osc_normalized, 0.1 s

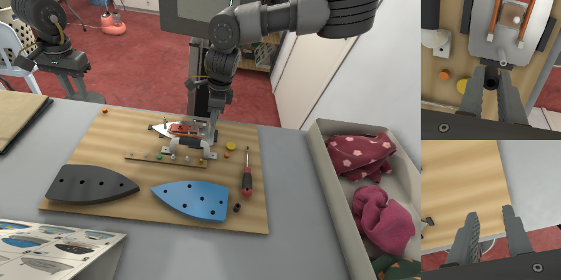R 510 -300 964, 0 1 -100, 5 -100 0, 28. L 428 96 895, 1 0 -100, -100 -10 -1, 16. Camera 937 119 1367, -66 -3 -75, -17 98 11

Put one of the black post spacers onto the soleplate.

[0.000, 0.000, 0.000, 0.000, 0.000, 0.000, 0.49, -0.009, -0.004, -0.017, 0.000, 0.000, 0.000, 0.80]
